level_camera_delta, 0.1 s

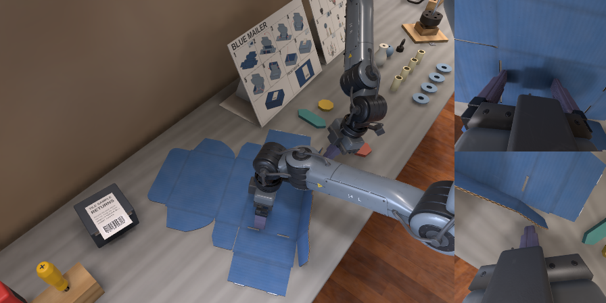R 302 786 670, -25 97 7, -31 -15 94, 0. L 96 820 506, -1 100 0, 28 0 96, 94. Base. Camera 1625, -1 75 66, 100 1 0

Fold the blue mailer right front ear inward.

R495500503498506501501 L507512496499500499501 B500500500
